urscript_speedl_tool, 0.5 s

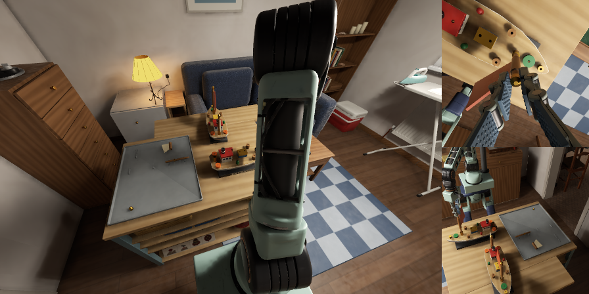R 198 410 584, -2 100 5, 50 -4 87, 15. Base. Head -16 45. Camera 1533, 0 71 71, 100 0 0

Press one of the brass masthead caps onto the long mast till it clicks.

speedl(in_tool([-0.001, -0.001, 0.025, 0.00, 0.00, 0.00]), a=5)
rq_move(255)
set_base([0.000, 0.000, 0.000])
set_head([0.00, 0.00])
